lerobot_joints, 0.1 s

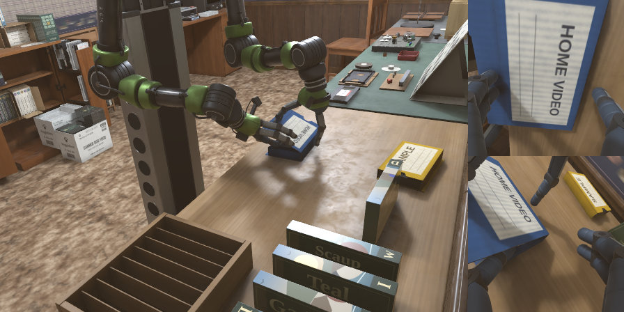R joints -9 -22 112 43 -82 4, 408 -34 68, 66 53 -53, 75 -43 51, 79, tips 0 -49 146, 12 48 147, -12 48 147. L joints -23 2 102 -7 -91 -152, 407 63 64, -42 -4 -91, 90 9 -42, 120, tips 0 69 146, 12 -68 147, -12 -68 146. Torso joints 622. Base. Camera 880 -881 541, -54 70 -47, 81 58 -8
{"right_j1.pos": -9.3, "right_j2.pos": -22.1, "right_j3.pos": 111.5, "right_j4.pos": 42.6, "right_j5.pos": -81.7, "right_j6.pos": 3.9, "right_grip.pos": 63, "right_thumb_x.pos": 0.0, "right_thumb_y.pos": -48.5, "right_thumb_z.pos": 145.9, "right_index_x.pos": 11.5, "right_index_y.pos": 47.7, "right_index_z.pos": 147.0, "right_middle_x.pos": -11.5, "right_middle_y.pos": 47.7, "right_middle_z.pos": 147.0, "left_j1.pos": -23.4, "left_j2.pos": 1.5, "left_j3.pos": 102.4, "left_j4.pos": -7.3, "left_j5.pos": -90.6, "left_j6.pos": -152.0, "left_grip.pos": 95, "left_thumb_x.pos": 0.0, "left_thumb_y.pos": 69.1, "left_thumb_z.pos": 145.8, "left_index_x.pos": 11.5, "left_index_y.pos": -68.1, "left_index_z.pos": 147.0, "left_middle_x.pos": -11.5, "left_middle_y.pos": -68.2, "left_middle_z.pos": 146.4, "t1.pos": 622.1, "forward.pos": 0.0, "left.pos": 0.0, "turn_left.pos": 0.0}

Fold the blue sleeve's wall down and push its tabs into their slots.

{"right_j1.pos": -7.9, "right_j2.pos": -22.2, "right_j3.pos": 111.4, "right_j4.pos": 44.2, "right_j5.pos": -82.4, "right_j6.pos": 1.2, "right_grip.pos": 69, "right_thumb_x.pos": 0.0, "right_thumb_y.pos": -55.8, "right_thumb_z.pos": 146.1, "right_index_x.pos": 11.5, "right_index_y.pos": 48.0, "right_index_z.pos": 147.0, "right_middle_x.pos": -11.5, "right_middle_y.pos": 48.0, "right_middle_z.pos": 147.0, "left_j1.pos": -23.4, "left_j2.pos": 1.3, "left_j3.pos": 102.4, "left_j4.pos": -7.3, "left_j5.pos": -90.9, "left_j6.pos": -152.1, "left_grip.pos": 96, "left_thumb_x.pos": 0.0, "left_thumb_y.pos": 69.4, "left_thumb_z.pos": 145.7, "left_index_x.pos": 11.5, "left_index_y.pos": -68.0, "left_index_z.pos": 146.0, "left_middle_x.pos": -11.5, "left_middle_y.pos": -68.2, "left_middle_z.pos": 147.0, "t1.pos": 621.5, "forward.pos": -0.1, "left.pos": -0.1, "turn_left.pos": 0.0}
